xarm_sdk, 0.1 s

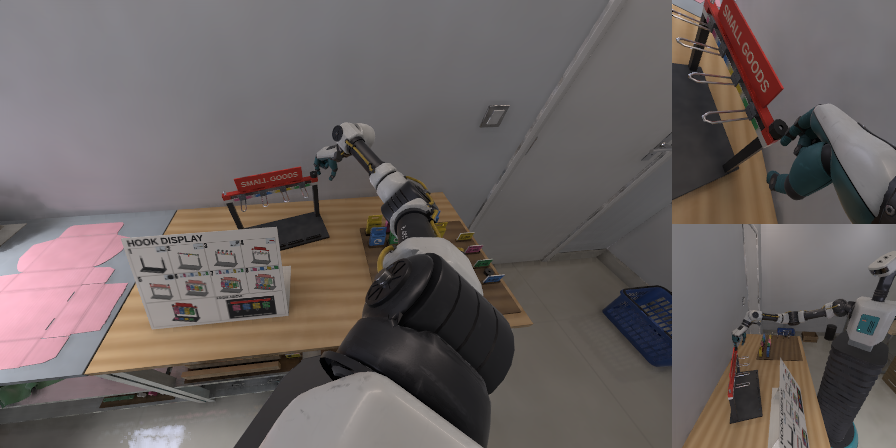R 490 -656 239, 16 -1 -99, 99 7 16, 24, tips 15 19 124, 15 72 125, 7 43 74, -10 40 66, -22 39 60. Base. Head -56 46. Camera 37 -75 732, 39 -57 -72, -82 -57 0
arm.set_servo_cartesian([490.2, -656.0, 239.5, 171.0, 1.3, 93.9])
arm.set_gripper_position(210)
arm.move_thumb(14.7, 18.9, 124.2)
arm.move_index(14.7, 71.8, 125.4)
arm.move_middle(6.6, 43.3, 74.0)
arm.move_ring(-10.1, 40.1, 66.0)
arm.move_little(-21.6, 38.7, 59.5)
base.move(0.0, 0.0, 0.0)
head.move(-55.6, 46.0)

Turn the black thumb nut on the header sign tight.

arm.set_servo_cartesian([486.2, -650.4, 239.5, 171.0, 1.1, 94.1])
arm.set_gripper_position(205)
arm.move_thumb(14.8, 18.1, 124.2)
arm.move_index(14.8, 70.6, 124.7)
arm.move_middle(6.6, 43.3, 74.1)
arm.move_ring(-10.2, 40.1, 65.5)
arm.move_little(-21.3, 38.6, 59.5)
head.move(-55.5, 45.9)
